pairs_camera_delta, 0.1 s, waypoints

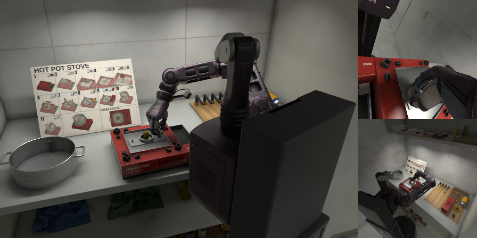R -71 45 1090, 0 88 47, -56 39 -73, 20, tips 12 23 104, 20 55 105, 5 55 105, -8 34 49, -18 34 44. Base. Camera 643, 1 -88 -47

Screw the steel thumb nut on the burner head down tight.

position x=+0 y=+0 z=-1 rotation rx=-0.2 ry=+32.6 rz=+17.4 grip=-16 thumb thumb_x=+3 thumb_y=+13 thumb_z=-3 index index_x=-1 index_y=-6 index_z=-1 middle middle_x=+0 middle_y=-7 middle_z=-3 ring ring_x=+0 ring_y=+1 ring_z=-1 little little_x=+0 little_y=+0 little_z=+0 | base forward=+0 left=+0 turn_left=+0.0
